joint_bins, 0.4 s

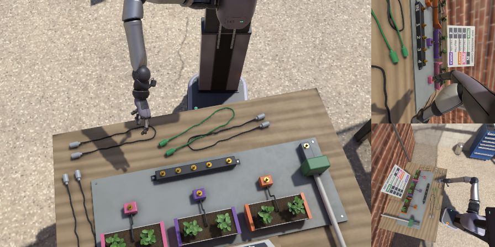R joints 147 58 1 99 59 13 -159, 545 -400 993, 27 -46 -85, 86 51 0, 81, tips 13 -11 103, 20 89 104, 5 90 105, -9 34 56. Torso joints 832. Base. Camera 1177 -206 2263, -44 0 -90, 0 100 0

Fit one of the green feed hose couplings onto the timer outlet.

127 128 128 127 129 127 128 255 128 128 128 128 128 128 128 128 128 128 128 128 128 131 188 131
